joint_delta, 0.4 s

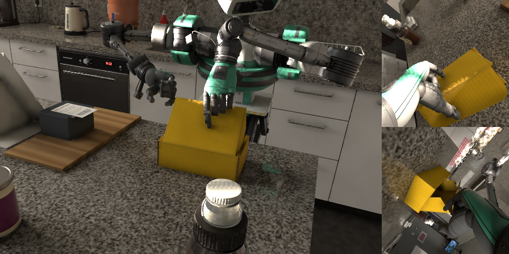R joints 109 85 -112 137 114 -5 -125, 478 -119 137, 94 30 -13, -32 93 -18, 16, tips 16 25 124, 15 69 125, 7 43 74, -10 40 66, -21 40 59. L joints 102 32 -77 99 73 -96 67, 516 57 143, -22 0 -97, -97 -5 22, 62, tips 15 10 124, 15 -90 125, 6 -44 74, -10 -40 66, -21 -39 59. Torso joints 229. Base. Camera 1342 289 474, -86 -31 -40, -36 93 5

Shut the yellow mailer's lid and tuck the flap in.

R501499500499500499501501t500500500i501500500m500500500r500500500l499500499 L500530472576428539548476t500487502i500507501m500500498r500500498l500499498 B500500500
